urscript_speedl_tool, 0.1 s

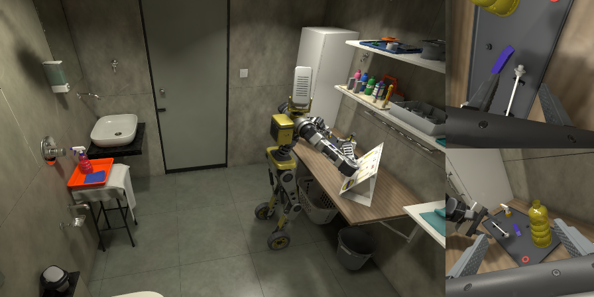R 916 942 1574, 39 25 89, 91 2 -41, 100. L 885 1085 1828, 49 87 7, -84 50 -20, 60. Base. Camera 2003, 0 54 84, 100 0 0

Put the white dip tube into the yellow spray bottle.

speedl(in_tool([-0.002, -0.003, 0.015, 0.00, 0.00, 0.00]), a=5) # right
rq_move(24) # right
speedl(in_tool([0.020, -0.005, 0.073, 0.05, -0.02, 0.14]), a=5) # left
rq_move(115) # left
set_base([0.000, 0.000, 0.00])
